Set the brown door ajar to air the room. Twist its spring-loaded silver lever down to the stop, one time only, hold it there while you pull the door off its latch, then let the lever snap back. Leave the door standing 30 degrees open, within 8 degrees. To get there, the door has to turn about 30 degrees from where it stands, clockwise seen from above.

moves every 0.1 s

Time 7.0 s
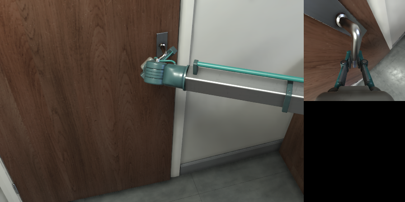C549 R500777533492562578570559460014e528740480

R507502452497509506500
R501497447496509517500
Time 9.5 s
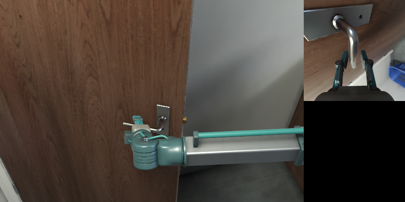C549 R489766454486555582491582444035e522734408

R502497495500500501538
R505492487
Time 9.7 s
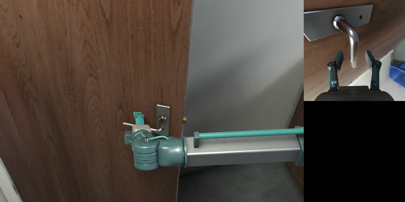C549 R489766454486554583491583444070e522734407

R508484476500500500527
R513476462
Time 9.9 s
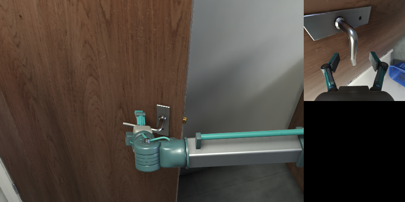C549 R490764451486555583491582444085e523732405

R516469451
R518466446
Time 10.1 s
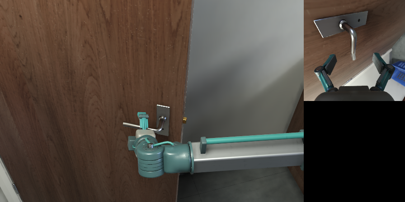C549 R492761445485554583491582444096e526728398

R518466447
R515473457
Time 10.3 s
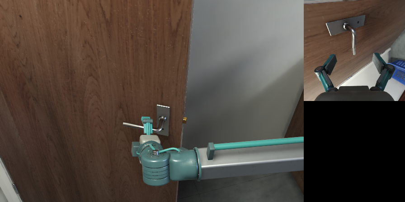C549 R496753434485554583491582444096e529723390

R511479467
R506488481
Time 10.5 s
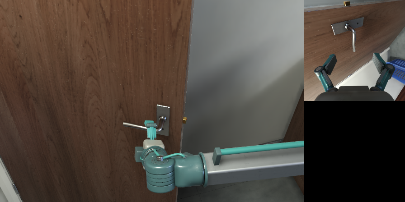C549 R498749428485554583491582444096e531719384

hold
hold
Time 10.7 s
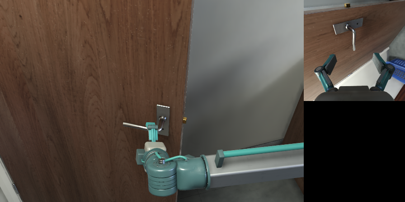C549 R498748425485554583491582444096e531718382

hold
hold
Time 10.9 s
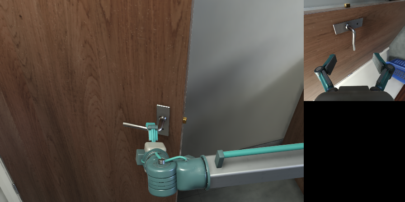C549 R498748425486554583491582444096e531718382

hold
hold
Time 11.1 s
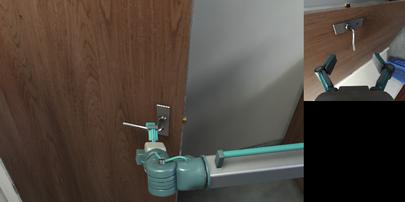C549 R498748425486554583491583444096e531718382

hold
hold
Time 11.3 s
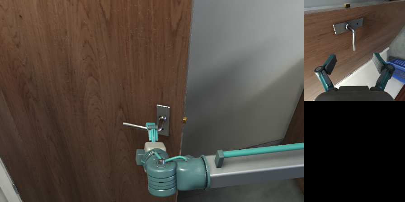C549 R498748425486554583491583444096e531718382

hold
hold
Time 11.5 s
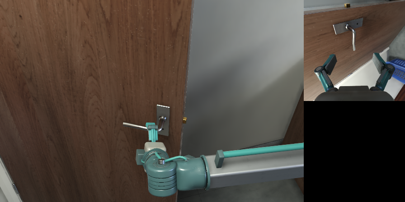C549 R498748425486554583491583444096e531718382

done
